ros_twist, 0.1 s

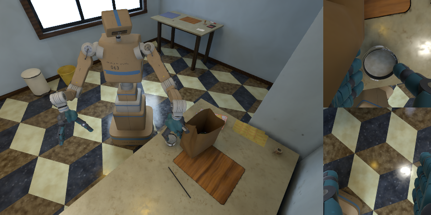R 647 -251 48, 39 24 -89, 42 -91 -6, 156, tips 0 -96 181, 43 93 184, 14 93 184, -14 93 184, -43 93 184. L 678 409 82, 3 -6 -100, 59 -80 7, 63, tips 0 46 180, 43 -42 183, 14 -42 183, -14 -42 183, -43 -42 183. Camera 1305 304 972, -71 3 -71, 1 100 3

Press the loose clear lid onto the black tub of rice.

right_twist: {linear: {x: -0.002, y: -0.004, z: 0.000}, angular: {x: 0.00, y: 0.00, z: 0.00}}
right_gripper: {position: 0.156}
right_thumb: {thumb_x: 0.000, thumb_y: 0.000, thumb_z: 0.000}
right_index: {index_x: 0.000, index_y: 0.000, index_z: 0.000}
right_middle: {middle_x: 0.000, middle_y: 0.000, middle_z: 0.000}
right_ring: {ring_x: 0.000, ring_y: 0.000, ring_z: 0.000}
right_little: {little_x: 0.000, little_y: 0.000, little_z: 0.000}
left_twist: {linear: {x: -0.007, y: 0.005, z: -0.034}, angular: {x: 0.00, y: 0.00, z: 0.00}}
left_gripper: {position: 0.048}
left_thumb: {thumb_x: 0.000, thumb_y: 0.000, thumb_z: 0.000}
left_index: {index_x: 0.000, index_y: 0.000, index_z: 0.000}
left_middle: {middle_x: 0.000, middle_y: 0.000, middle_z: 0.000}
left_ring: {ring_x: 0.000, ring_y: 0.000, ring_z: 0.000}
left_little: {little_x: 0.000, little_y: 0.000, little_z: 0.000}
